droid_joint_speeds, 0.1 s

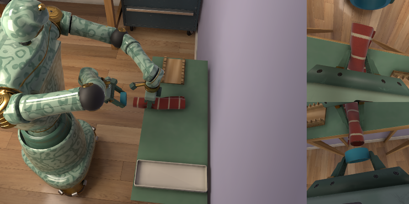R joints 119 -5 -122 119 -157 91 -77, 448 43 32, 63 8 -77, 13 -99 0, 65. L joints 85 10 -72 70 113 -122 -83, 579 51 18, -7 1 -100, 1 100 1, 41. Torso joints 204. Base. Camera 688 -717 1133, -7 57 -82, 99 12 0

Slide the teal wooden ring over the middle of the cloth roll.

[-0.07, 0.13, -0.11, -0.03, -0.14, -0.25, -0.10, 0.50, 0.00, -0.01, 0.00, -0.01, 0.00, 0.00, -0.01, 0.63, 0.000, 0.000, 0.000, 0.00]
